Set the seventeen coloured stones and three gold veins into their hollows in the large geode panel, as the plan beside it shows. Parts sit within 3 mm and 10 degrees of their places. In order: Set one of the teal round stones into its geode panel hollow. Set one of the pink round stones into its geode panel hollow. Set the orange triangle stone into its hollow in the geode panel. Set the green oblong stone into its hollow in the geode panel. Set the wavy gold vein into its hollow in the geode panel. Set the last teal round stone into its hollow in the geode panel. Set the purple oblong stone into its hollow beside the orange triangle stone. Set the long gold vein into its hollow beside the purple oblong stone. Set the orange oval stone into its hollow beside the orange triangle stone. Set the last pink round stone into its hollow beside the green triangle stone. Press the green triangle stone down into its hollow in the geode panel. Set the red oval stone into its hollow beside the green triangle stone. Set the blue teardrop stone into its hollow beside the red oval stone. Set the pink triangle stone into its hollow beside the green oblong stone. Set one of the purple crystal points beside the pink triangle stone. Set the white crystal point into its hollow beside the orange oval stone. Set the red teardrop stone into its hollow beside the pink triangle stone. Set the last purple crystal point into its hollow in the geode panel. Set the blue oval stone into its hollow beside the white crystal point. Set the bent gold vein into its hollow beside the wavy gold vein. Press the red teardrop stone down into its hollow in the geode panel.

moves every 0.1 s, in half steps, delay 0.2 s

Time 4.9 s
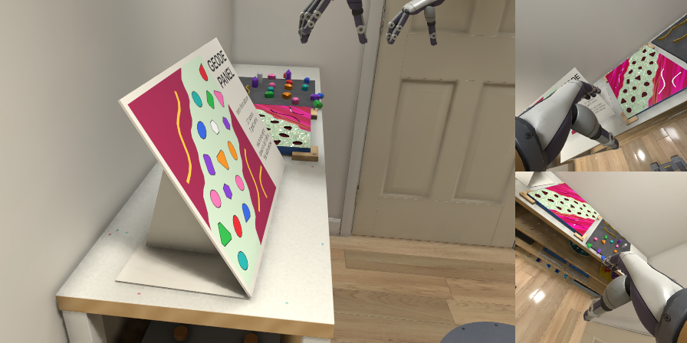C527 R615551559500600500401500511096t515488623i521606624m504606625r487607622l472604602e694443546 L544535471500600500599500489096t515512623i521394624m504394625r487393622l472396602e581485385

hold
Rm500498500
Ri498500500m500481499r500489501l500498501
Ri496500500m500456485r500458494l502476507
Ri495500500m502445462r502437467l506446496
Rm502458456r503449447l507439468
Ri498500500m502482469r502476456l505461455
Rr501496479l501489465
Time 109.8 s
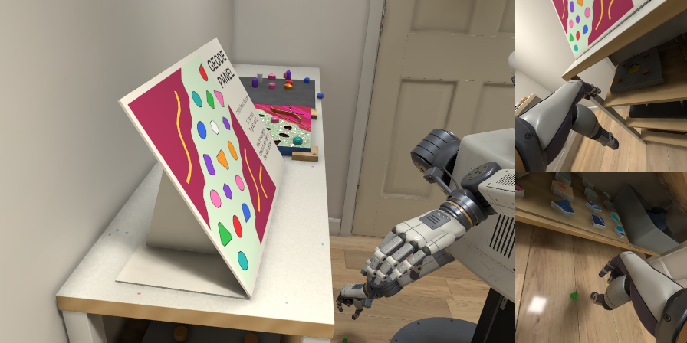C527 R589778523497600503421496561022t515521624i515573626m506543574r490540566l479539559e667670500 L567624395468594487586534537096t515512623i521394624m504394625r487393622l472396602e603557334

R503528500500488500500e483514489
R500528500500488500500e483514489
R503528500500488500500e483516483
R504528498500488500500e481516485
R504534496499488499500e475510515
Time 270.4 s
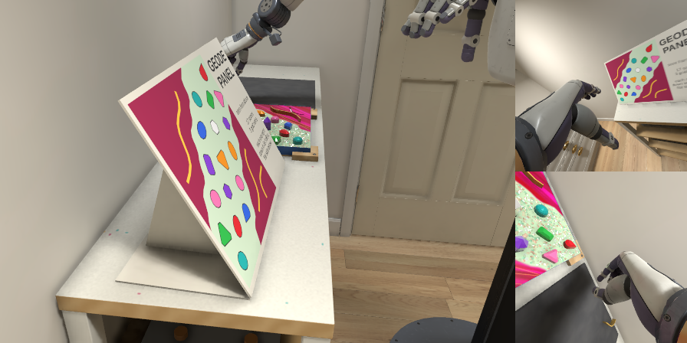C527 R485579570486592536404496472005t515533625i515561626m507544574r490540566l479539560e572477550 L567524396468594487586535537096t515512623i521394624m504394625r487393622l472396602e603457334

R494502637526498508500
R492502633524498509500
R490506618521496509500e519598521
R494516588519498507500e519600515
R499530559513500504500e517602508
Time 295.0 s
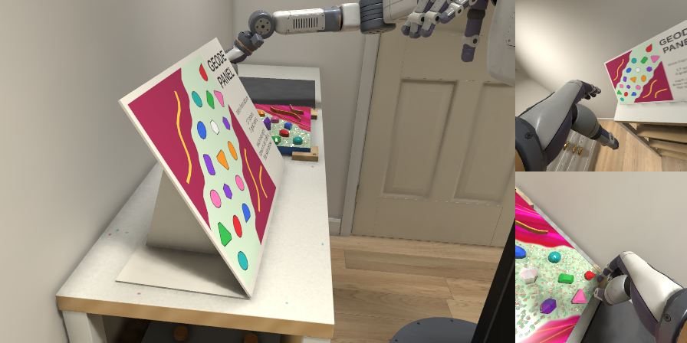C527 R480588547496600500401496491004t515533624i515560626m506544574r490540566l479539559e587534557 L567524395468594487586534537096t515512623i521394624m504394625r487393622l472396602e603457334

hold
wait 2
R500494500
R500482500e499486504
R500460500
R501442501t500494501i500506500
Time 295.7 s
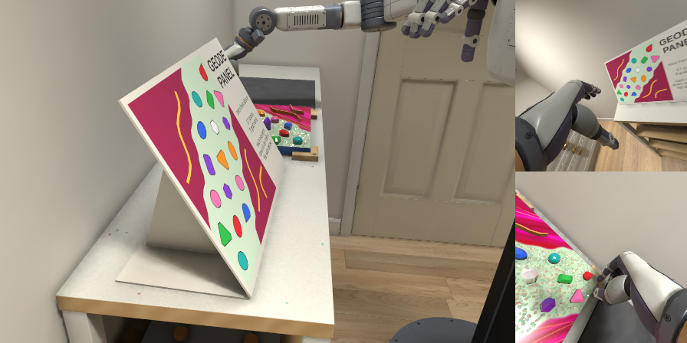C527 R481587547496600500401496491004t515533624i515560626m506544574r490540566l479539559e588532557 L567524395468594487586534537096t515512623i521394624m504394625r487393622l472396602e603457334

R514440508500496500500t500491501i500509500
R532448519500492500500t500492500
R562468537499488499500
R586484554500484500500
R608498569500480500500
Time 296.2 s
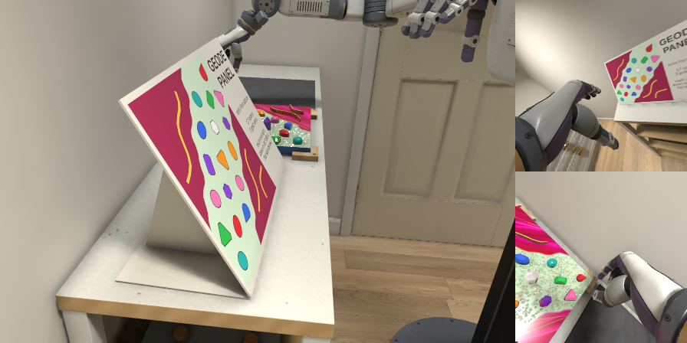C527 R483574549496600500401496488015t515526625i516568626m506544574r490540566l479539559e591530559 L567524395468594487586534537096t515512623i521394624m504394625r487393622l472396602e603457334

R615500573500478500500
R619502572500476497500e582534492
R616502569500476497500e575520494
R602502564499480499500
R585502553500484500500
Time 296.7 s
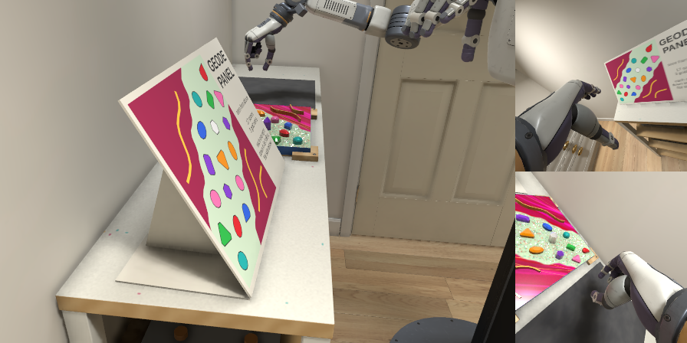C527 R505572563496600499404496474017t515524624i516569626m506544574r490540566l479539559e610543558 L567524396468594487586534537096t515512623i521394624m504394625r487393622l472396602e603457334

R555502535501488499500
R527502518
R509500505
R503500503499500499500
R500500500
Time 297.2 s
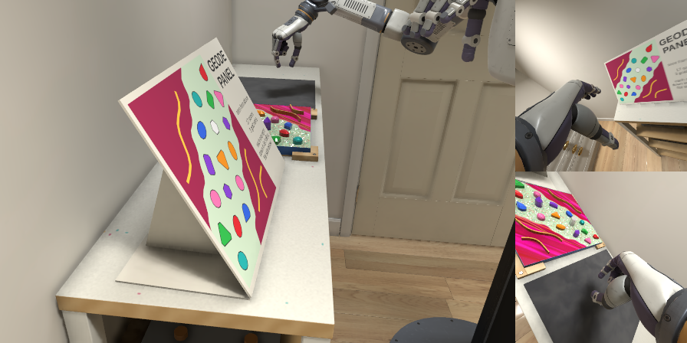C527 R527572576496600499408496460017t515524624i516569626m506544574r490540566l479539559e621545557 L567524396468594487586535537096t515512623i521394624m504394625r487393622l472396602e603457334

hold
hold
hold
hold
hold
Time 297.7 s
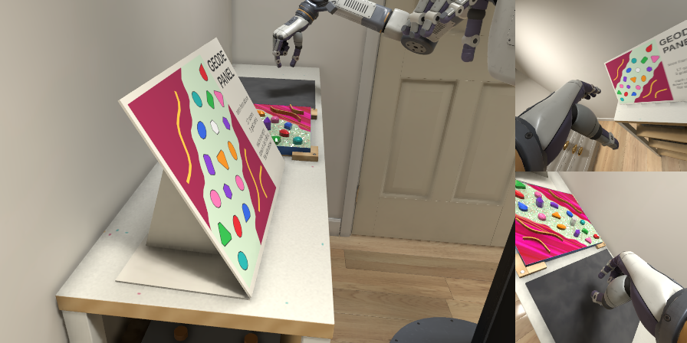C527 R527572576497600498408496460017t515524624i516569626m506544574r490540566l479539559e621545557 L567524396468594487586535537096t515512623i521394624m504394625r487393622l472396602e603457334

hold
hold
hold
hold
hold
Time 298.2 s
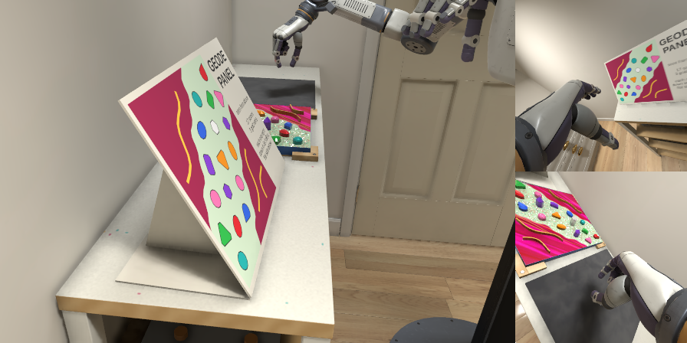C527 R527572576497600498408496460017t515524624i516569626m506544574r490540566l479539559e621545557 L567524395468594487586535537096t515512623i521394624m504394625r487393622l472396602e603457334

done
